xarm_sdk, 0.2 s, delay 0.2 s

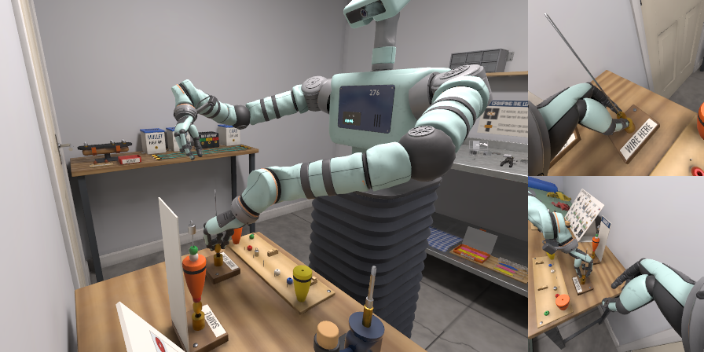R 541 -186 249, -24 35 -91, 82 57 0, 12, tips 13 22 104, 13 57 106, 5 37 63. L 570 -4 67, -9 -34 -94, -97 26 0, 4, tips 13 -27 104, 13 -51 105, 6 -37 56. Base. Camera 812 530 407, -55 -79 -28, -82 57 1
right.set_servo_cartesian([540.6, -185.7, 249.4, -179.8, -25.1, 124.5])
right.set_gripper_position(131)
right.move_thumb(12.7, 21.9, 104.4)
right.move_index(12.6, 57.0, 105.6)
right.move_middle(5.1, 36.7, 62.8)
left.set_servo_cartesian([570.0, -4.4, 66.6, -179.8, -20.5, -105.3])
left.set_gripper_position(39)
left.move_thumb(13.1, -27.5, 104.5)
left.move_index(13.0, -50.7, 105.3)
left.move_middle(5.7, -36.9, 55.9)
base.move(0.0, 0.0, 0.0)

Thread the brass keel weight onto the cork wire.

right.set_servo_cartesian([540.6, -185.5, 249.5, -179.8, -25.1, 124.5])
right.set_gripper_position(128)
right.move_thumb(12.5, 21.6, 104.4)
right.move_index(12.9, 56.7, 104.9)
right.move_middle(5.1, 36.7, 62.9)
left.set_servo_cartesian([570.5, -1.9, 66.5, -179.8, -20.6, -105.2])
left.set_gripper_position(79)
left.move_thumb(13.0, -25.1, 104.5)
left.move_index(12.9, -53.5, 105.5)
left.move_middle(5.6, -36.8, 56.5)
base.move(0.1, -0.2, 0.0)
